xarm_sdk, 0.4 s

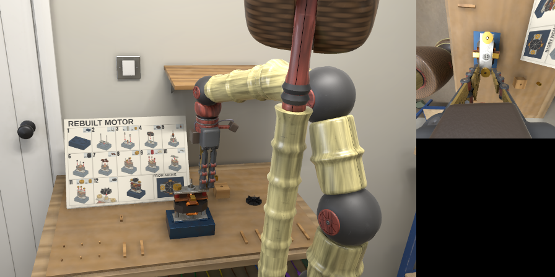R 516 60 183, 0 0 -100, 99 -11 0, 31. Base. Camera -439 520 766, 83 -40 -39, -42 -91 5
arm.set_servo_cartesian([516.2, 60.1, 182.9, 179.8, 0.2, 83.5])
arm.set_gripper_position(198)
base.move(0.0, 0.0, 0.0)

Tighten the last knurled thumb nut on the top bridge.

arm.set_servo_cartesian([515.4, 60.9, 182.4, 180.2, 0.2, 138.3])
base.move(-0.1, -0.1, 0.0)
